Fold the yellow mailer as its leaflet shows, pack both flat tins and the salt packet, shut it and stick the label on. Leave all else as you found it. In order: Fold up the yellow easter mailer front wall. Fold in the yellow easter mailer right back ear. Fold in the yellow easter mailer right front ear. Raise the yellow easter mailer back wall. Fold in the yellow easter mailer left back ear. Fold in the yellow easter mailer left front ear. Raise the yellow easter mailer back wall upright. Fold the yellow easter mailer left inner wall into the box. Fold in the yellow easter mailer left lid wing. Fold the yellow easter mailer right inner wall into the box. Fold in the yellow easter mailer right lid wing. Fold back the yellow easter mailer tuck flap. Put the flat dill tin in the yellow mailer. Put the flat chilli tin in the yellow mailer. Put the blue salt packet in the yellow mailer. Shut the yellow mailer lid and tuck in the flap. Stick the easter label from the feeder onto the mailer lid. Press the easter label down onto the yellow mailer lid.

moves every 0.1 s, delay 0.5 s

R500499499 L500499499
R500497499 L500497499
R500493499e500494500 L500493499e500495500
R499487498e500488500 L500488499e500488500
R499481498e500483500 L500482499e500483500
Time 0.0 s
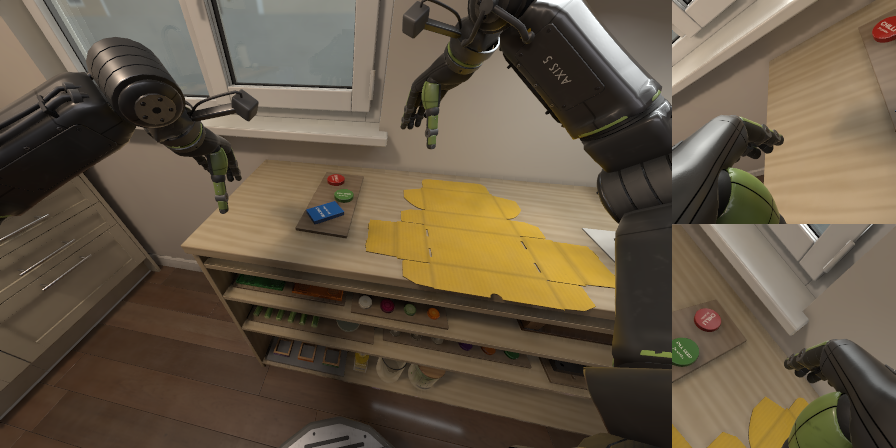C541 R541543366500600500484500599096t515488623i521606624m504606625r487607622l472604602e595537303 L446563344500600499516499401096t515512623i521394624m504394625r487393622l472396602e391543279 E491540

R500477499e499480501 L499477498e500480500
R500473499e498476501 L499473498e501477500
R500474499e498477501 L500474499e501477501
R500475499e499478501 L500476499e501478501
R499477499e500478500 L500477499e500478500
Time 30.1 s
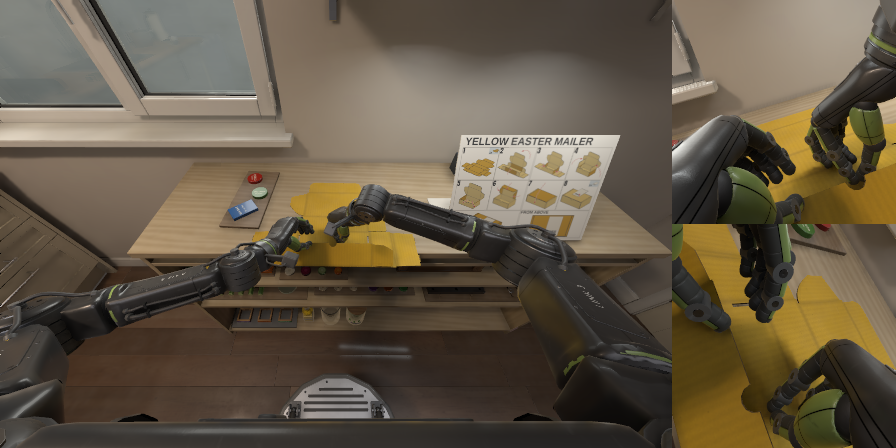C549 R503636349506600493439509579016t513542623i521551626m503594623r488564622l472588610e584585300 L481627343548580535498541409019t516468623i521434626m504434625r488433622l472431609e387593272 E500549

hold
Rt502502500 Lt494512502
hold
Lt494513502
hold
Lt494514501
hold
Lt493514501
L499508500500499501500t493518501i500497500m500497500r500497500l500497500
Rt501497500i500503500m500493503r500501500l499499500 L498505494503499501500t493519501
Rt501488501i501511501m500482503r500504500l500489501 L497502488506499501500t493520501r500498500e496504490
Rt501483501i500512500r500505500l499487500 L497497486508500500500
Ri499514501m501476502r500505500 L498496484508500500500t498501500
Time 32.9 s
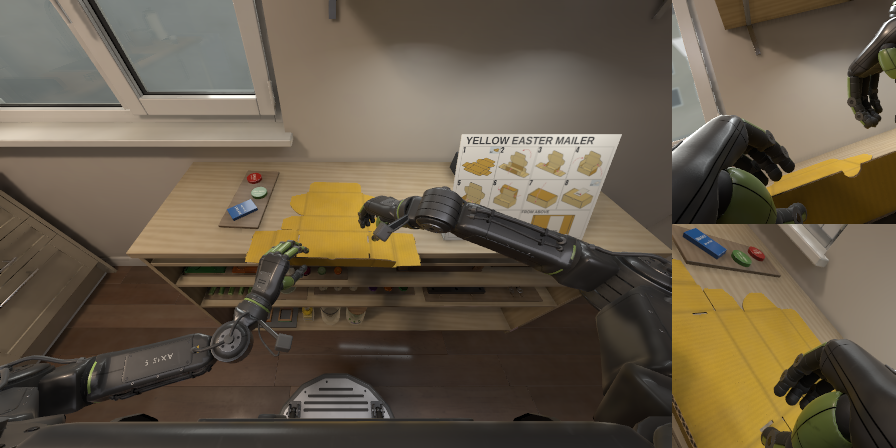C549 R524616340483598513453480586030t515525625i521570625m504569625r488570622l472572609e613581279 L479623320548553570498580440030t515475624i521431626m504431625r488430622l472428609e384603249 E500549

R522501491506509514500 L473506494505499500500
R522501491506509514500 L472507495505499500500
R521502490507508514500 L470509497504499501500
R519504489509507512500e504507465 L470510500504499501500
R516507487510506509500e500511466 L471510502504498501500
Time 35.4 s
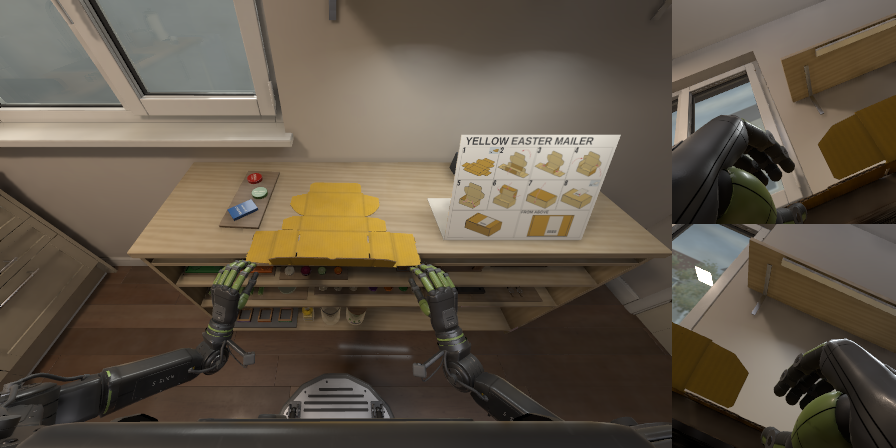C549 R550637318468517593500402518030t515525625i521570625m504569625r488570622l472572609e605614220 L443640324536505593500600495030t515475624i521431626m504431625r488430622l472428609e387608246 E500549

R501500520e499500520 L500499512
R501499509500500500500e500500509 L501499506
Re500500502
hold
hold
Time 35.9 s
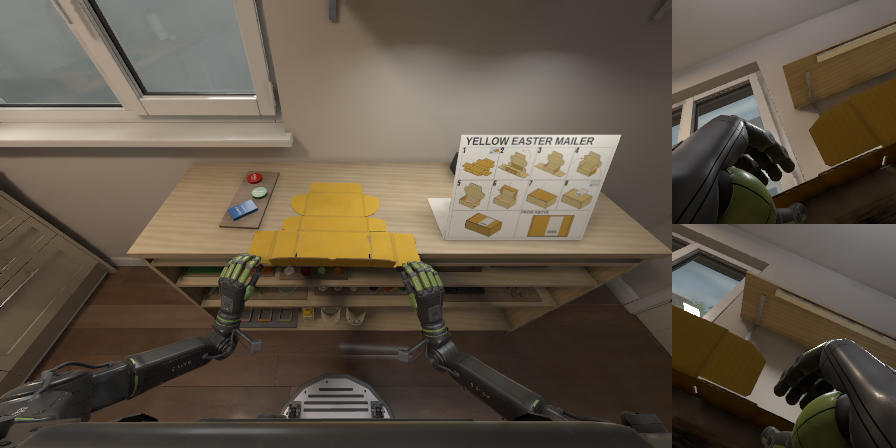C549 R547640327467501594499400501030t515525625i521570625m504569625r488570622l472572609e600620235 L444641332536500593500600500030t515475624i521431626m504431625r488430622l472428609e392611251 E500549

hold
hold
R501500500 L500498499
L500498498
hold
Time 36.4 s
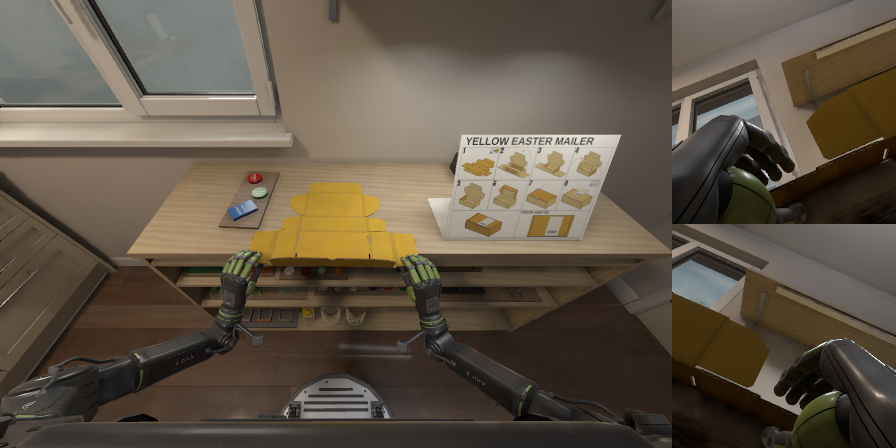C549 R548641329467501594499400501030t515525625i521570625m504569625r488570622l472572609e600620237 L444641333536500593500600500030t515475624i521431626m504431625r488430622l472428609e393611252 E500549

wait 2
R500498500t500506500i500496500m500495500r500495500l501494500 L500499501t500495500i500506500m500504500r500506500l500505500
R500498501501501501500e502499505
R500498502t500506500i500496500m500495500r500495500e502499507 L501499501t500495500i500506500m500504500r500506500l500505500
R500498501t500505500i500496500m500495500r500495500l500495500e502498506 L500499501t500495500i500507500m500505500r500506500l501505500
Rt500505500i500496500m500495500r500495500l500496500 L500499501t500496500i500506500r500506500l500505500
R500499500t500505500i500496500m500495500r500495500l500496500 Lt500496500i500507499m500505500r500506500l500505500
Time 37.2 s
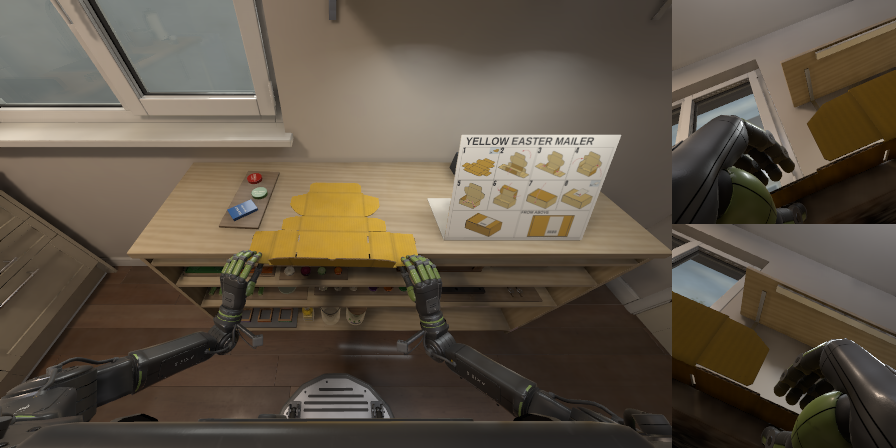C549 R548641329467501594499400501028t515526625i521569625m504569625r488569622l472571609e600620237 L444641333536500593500600500028t515475624i521431626m504432625r488431622l472429609e393611251 E500549

Rt500506500i500496500m500494500r500495500l500495500 Lt500495500i500507499m500505500r500506500l500505500
R500498498499500500500t500506500i500496500m500495500r500495500 L500498498499500499500t500495500i500506500m500505500r500506500l500505500
R501493491493500500500t500506499i500496500m500494499r500495500l500495500 L500493489493499499500t500495500m500505500r500506500l500505500
R502487483486500500500t500506499i500495500m500494499r500495500l500495500 L500487479486499500500t500495500i500504500m500505500l500505500
R501483478483499501500t500502499i500495500m500499499r500495500l500495500 L501483474483499501500t500499500m500505500l500505500
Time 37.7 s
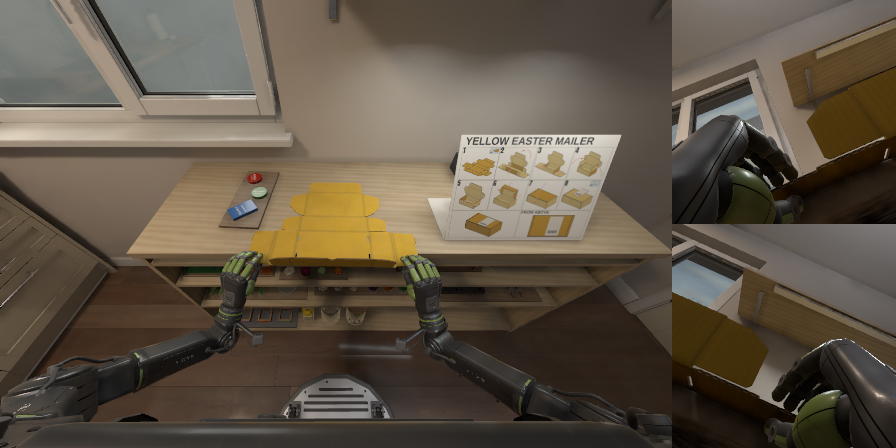C549 R548640330468500595500400500012t515534625i521562625m504560626r488561622l473562609e601619240 L444641334536500593500600500012t515467624i521442626m504439625r487441622l472438609e393611252 E500549

R500483479482499501500i500495500 L501482476482499501500i500502499m500505500r500501499
R500484488482499500500i500495500m500501500r500499499 L501483486482500500500t501488496i499506498m500501499r500503499l501505500
R500485497482499500500t501508498i500498499m500498500r500498499l500498500 L500484496482500499500t502476491i499510496m500502498r501504498
R500486501482500500500t502519494i500494497m500495499r500498499l500498500 L500485500482500500500t504468485i498514493m501504496
R500485501482500500500t503529487i499489494m501493496r500497499e512483491 L501485501482501500500t504470486i499515493m501506496r501505498
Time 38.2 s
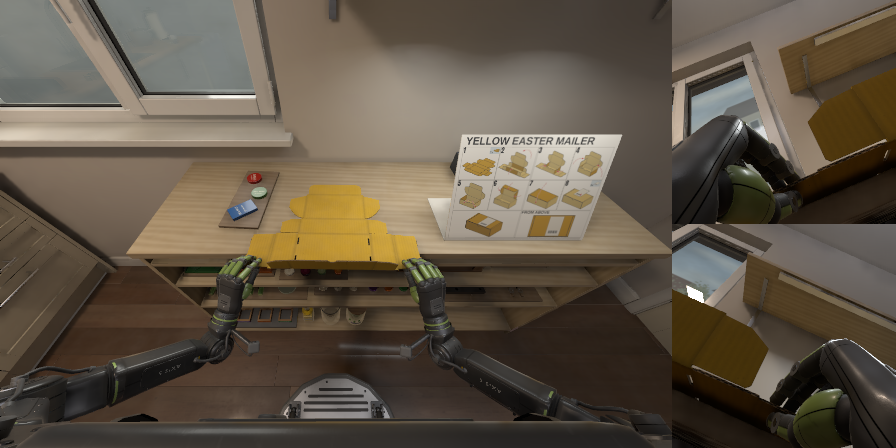C549 R548636324467517593501402518001t515539625i521556625m504554626r488554622l472555609e609612232 L444637327534516592500598483001t515463625i521448626m504446625r487447623l472445609e384603245 E500549

R500485500483500501500t503530486i499486494m501492496r501496498e511484493 L500485501483501500500i500516493l500501500
R501485500483500501500m501491496l500499500e512482500 L500485500482500500500t504472487i502517493m500506498r500504498
R500485501482500500500t503528487i499485493 L501486501481500500500
R500486504481500500500 L500486504482500500500i502518492m500505498
R500487508481500500500r500497499 L500488508482500500500
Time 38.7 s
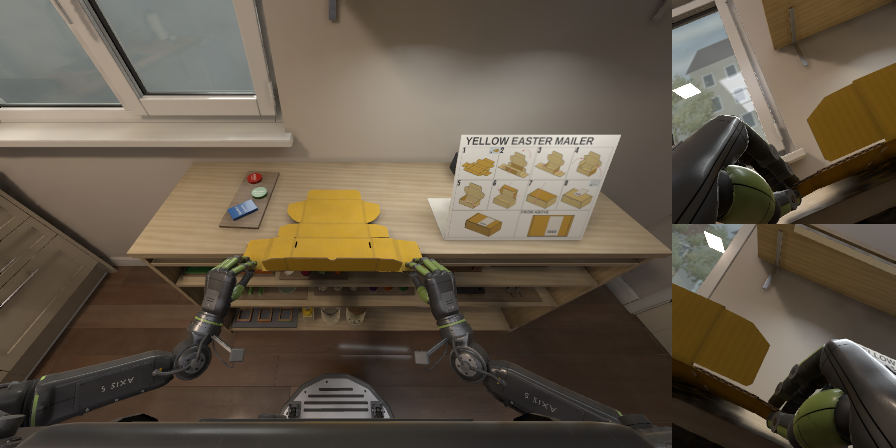C549 R548629321467547582500413550000t515541625i521554625m504554625r487553622l472552609e619600226 L444630323534547582500587450000t514461624i518448625m504448624r488449622l473450609e373588240 E500549

R500489511481500500500 L500489511481500500500
R500490512481500500500 L500489512480500500500i498517493r501502499
R501490512480501501500 L501489512481500500500
R501490512480501501500 L501490512481500500500
R501490513480500500500 L499490513481499500500t504471487i502518492
